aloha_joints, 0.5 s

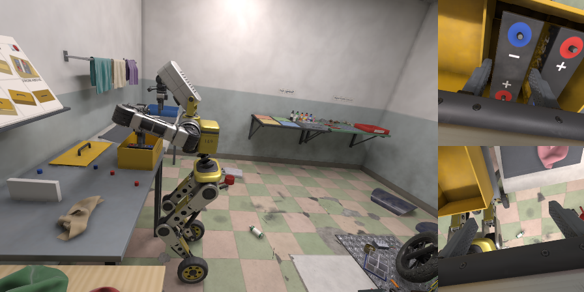R joints 169 76 -126 123 -51 115 -130, 254 -320 1081, 0 0 -100, 0 -100 0, 110. L joints 110 13 -95 111 -72 83 -87, 319 -16 931, 0 0 -100, 4 100 0, 58. Torso joints 317. Base. Camera 70 1156 1400, -17 -92 -35, -98 13 13
[1.918, 0.231, -1.661, 1.933, -1.258, 1.449, -1.513, 0.53, 2.952, 1.323, -2.192, 2.147, -0.897, 2.010, -2.265, 1.00, 0.317, 0.000, 0.000, 0.000]

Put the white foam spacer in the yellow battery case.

[2.019, 0.237, -1.556, 1.876, -1.121, 1.557, -1.541, 0.53, 2.951, 1.324, -2.193, 2.148, -0.898, 2.009, -2.264, 1.00, 0.318, 0.000, 0.000, 0.000]
